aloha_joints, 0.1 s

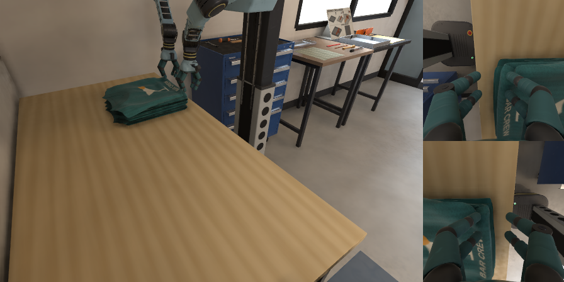R joints 70 65 -125 122 -140 52 79, 304 -256 102, 11 0 -99, -99 1 -11, 40, tips 19 -28 131, 19 28 131, -19 28 131, -19 -29 131. L joints 75 0 -126 97 -119 60 112, 300 -38 102, 10 -1 -99, 99 0 10, 41, tips 18 29 131, 19 -29 131, -19 -29 131, -19 29 131. Torso joints 931. Base. Camera 798 934 546, -45 -68 -58, -84 55 0
[1.306, -0.004, -2.196, 1.689, -2.083, 1.043, 1.953, 0.37, 0.018, 0.029, 0.131, 0.019, -0.029, 0.131, -0.019, -0.029, 0.131, -0.019, 0.029, 0.131, 1.226, 1.129, -2.179, 2.127, -2.439, 0.910, 1.385, 0.36, 0.019, -0.028, 0.131, 0.019, 0.028, 0.131, -0.019, 0.028, 0.131, -0.019, -0.029, 0.131, 0.931, 0.000, 0.000, 0.000]

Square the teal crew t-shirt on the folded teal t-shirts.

[1.343, 0.019, -2.157, 1.753, -2.006, 1.070, 1.930, 0.38, 0.019, 0.030, 0.131, 0.019, -0.029, 0.131, -0.019, -0.029, 0.131, -0.019, 0.029, 0.131, 1.254, 1.178, -2.154, 2.195, -2.342, 0.978, 1.316, 0.37, 0.019, -0.029, 0.132, 0.019, 0.029, 0.131, -0.019, 0.029, 0.132, -0.019, -0.030, 0.132, 0.932, 0.000, 0.000, 0.000]
